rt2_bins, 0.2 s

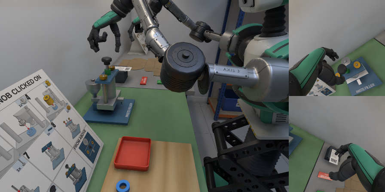R 586 -227 273, 0 0 -100, 100 -6 0, 60, tips 15 9 124, 24 84 126, 6 84 125, -10 40 67, -21 39 60. L 643 59 278, 0 0 -100, -99 -12 0, 63, tips 15 -8 124, 24 -86 126, 6 -86 125, -10 -40 66, -21 -39 59. Base. Camera 358 685 422, 19 -87 -46, -98 -22 2

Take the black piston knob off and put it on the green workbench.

0 128 128 128 128 128 128 94 128 128 128 128 128 128 128 128 128 128 128 128 128 128 128 128 131 123 128 128 128 86 128 128 128 128 128 128 128 128 128 128 128 128 128 128 128 128 128 128
